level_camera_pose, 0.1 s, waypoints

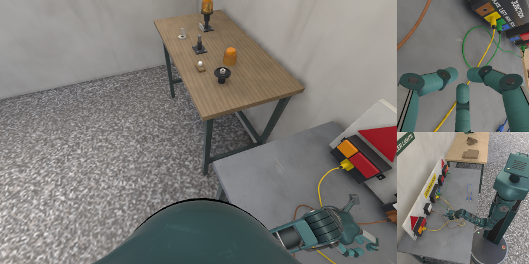R 483 625 36, 77 49 -40, -18 -44 -88, 15, tips 0 -16 153, 13 8 152, -13 8 152. Base. Camera 700, 0 81 58, 100 0 0
R621656259577549460482456412015t500500500i500500500m500500500 B500500500

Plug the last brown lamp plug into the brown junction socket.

R598656248538552424435457438015
